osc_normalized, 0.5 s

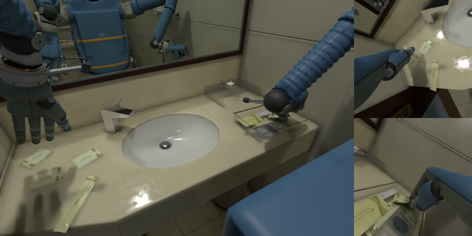R 573 -580 62, 14 -45 -88, 26 -84 48, 0, tips 17 55 199, 31 78 199, 11 72 101, -19 69 90. L 613 380 200, -45 24 -86, -89 -21 41, 45, tips 92 -165 118, 47 -228 154, 8 -244 163, -30 -231 155. Camera 99 212 557, 76 -36 -54, -45 -89 -4

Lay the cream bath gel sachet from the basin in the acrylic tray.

[-0.008, 0.006, -0.016, 0.006, -0.006, 0.003, 1.00, 0.000, 0.000, 0.000, 0.000, 0.000, 0.000, 0.000, 0.000, 0.000, 0.000, 0.000, 0.000, 0.000, 0.000, 0.000, 0.000, 0.000, 0.000, 0.42, 0.000, 0.000, 0.000, 0.000, 0.000, 0.000, 0.000, 0.000, 0.000, 0.000, 0.000, 0.000]
